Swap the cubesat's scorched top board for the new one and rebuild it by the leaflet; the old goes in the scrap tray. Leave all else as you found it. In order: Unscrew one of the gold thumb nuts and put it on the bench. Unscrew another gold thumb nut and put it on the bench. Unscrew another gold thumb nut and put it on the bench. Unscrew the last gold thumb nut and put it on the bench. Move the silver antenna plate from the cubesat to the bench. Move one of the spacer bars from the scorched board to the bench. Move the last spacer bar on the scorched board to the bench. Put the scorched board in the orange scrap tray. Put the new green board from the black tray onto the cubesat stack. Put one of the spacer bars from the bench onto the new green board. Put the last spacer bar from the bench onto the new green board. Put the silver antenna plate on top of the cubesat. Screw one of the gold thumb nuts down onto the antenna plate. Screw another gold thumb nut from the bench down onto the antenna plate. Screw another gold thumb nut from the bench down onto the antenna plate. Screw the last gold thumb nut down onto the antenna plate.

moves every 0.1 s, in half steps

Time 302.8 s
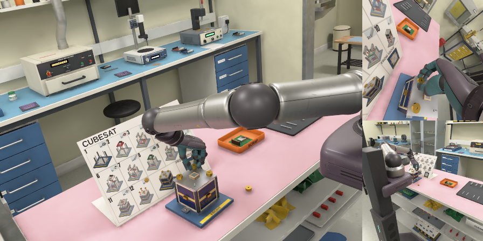C524 R491648491500600500584500554010t515535624i524560625m505560624r490543556l478542551e532569416

R503502500500514500500
R503500500500528500500
R503500500500542500500
R503500500500566500500
R503500500498588501500
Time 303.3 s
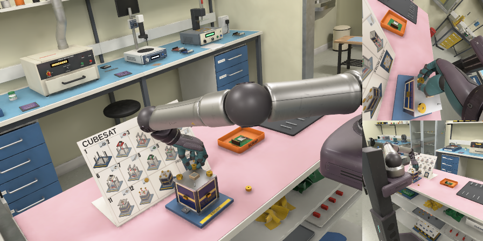C524 R491648491500600501597500526010t514535624i524560625m505560624r490543556l478542551e530571423

R503500500498614501500
R503500500498632501500
R504500502498644501500
R504500502498648501500e505478606
R504500502498650501500
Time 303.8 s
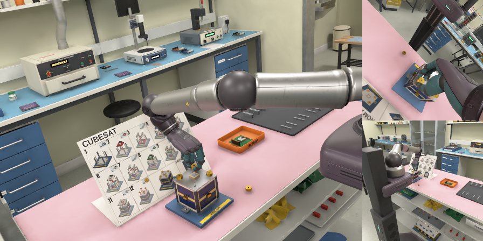C524 R491648492500600501575501434010t514535624i524560625m505560624r490543556l478542551e528572447

R504498502497650502500e514442555
R504498502497650502500
R506500501498650501500
R504500499498648501500t505521492i497487495
R504500499500648500500
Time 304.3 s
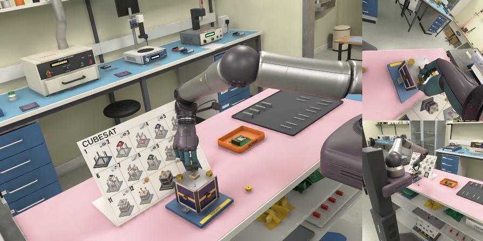C524 R492648492500600500473500404010t514535624i524560625m505560624r490543556l478542551e531558451

R504498499500648500500
R506498498500648500500e519434426
R506500498501648502500m501493498
R505500496501648502500
R505500496503648500500e532456389
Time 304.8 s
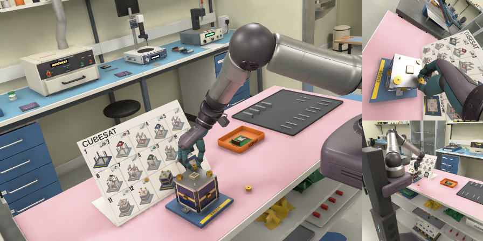C524 R492648492500600499402500481011t515534624i524560625m506560625r490543556l478542551e536543436

R505500496502644499500
R505500496502624499500e531476404
R505500496501600502500
R503500498503582500500
R505502496502572499500
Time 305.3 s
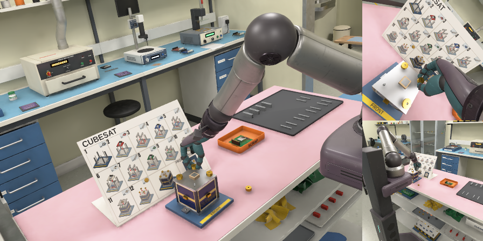C524 R492648491499600499417500556011t514535624i524560625m507561625r490543556l478542551e542537419

R503502498500562497500t505521492i497486495m499491496
R502502499502552499500
R500498500503544500500
R499498498503546500500
R499498498502554499500
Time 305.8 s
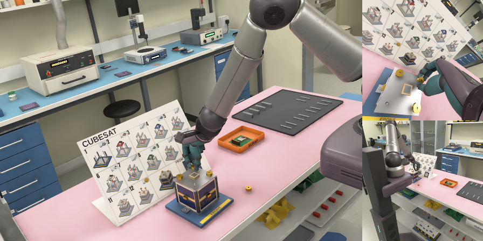C524 R492648491499600500450499587010t516535624i525561625m506560625r490543556l478542551e548523437

R498498501500578500500
R498498501500608500500
R500500500499632498500
R499500498499644498500
R500500500497648500500
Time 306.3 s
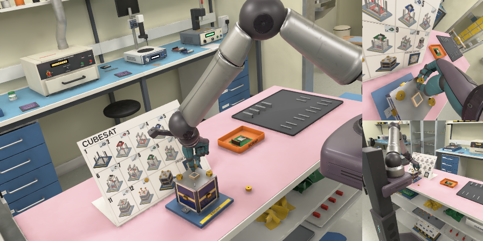C524 R492648491499600501533500594010t515534624i524560625m506560624r490543556l478542551e544530444

R500500500497648500500e450592543
R500500500499648498500
R500500503499648498500
R501500502500620500500
R501498502500574500500
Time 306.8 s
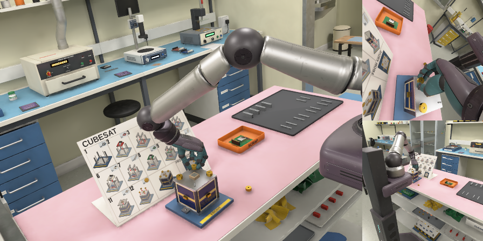C524 R491648491500600500598500520010t516534624i524560625m506559624r490543556l478542551e535548455

hold
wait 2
Rt502522491i497486494m500494497
Rt501516494i497489496m500495498
Rt500506499i499496499m500498500
R503500500501494502500t500499500i500501500m500501500
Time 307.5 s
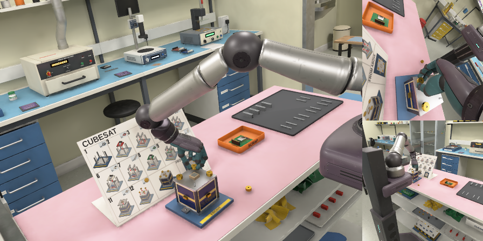C524 R491648491500600500599500513011t516534624i524561625m506560625r490543556l478542551e534551457

R500500500501490502500t500497500i500503500m500503500
R500500500501482502500t500496500i500505500m500505500
R501500502500468500500t499493500i499507500m500508500r500498504l501498503e503488490
R502498503500450500500m500505501r500499503l500499503
R504498502500418500500t499496500i499503500r500498507l501498505
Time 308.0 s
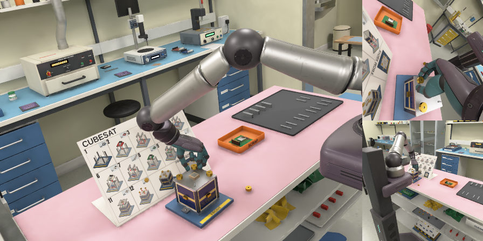C524 R491649491500600500596500529026t515527625i524568626m506567625r490542559l478541553e535548455

R503496500501386502500t500499500i500499500m501501500r500500504l500499503
R504496499501364502500i500499500r500500504
R504496499501354502500r500500502l500500502e546412455
R503496500501352502500r500500502
R503496498500356500500r500500502
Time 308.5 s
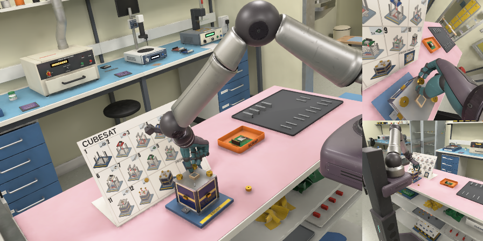C524 R491648491500600500532500595027t515526624i524568625m507568625r490541564l478540557e543531445

R505498496500376500500r500500502l500500502
R505498496500398500500r500499501
R503498498501416502500r500499501
R503498500501426502500l501499501e508488474
R504498499501436502500
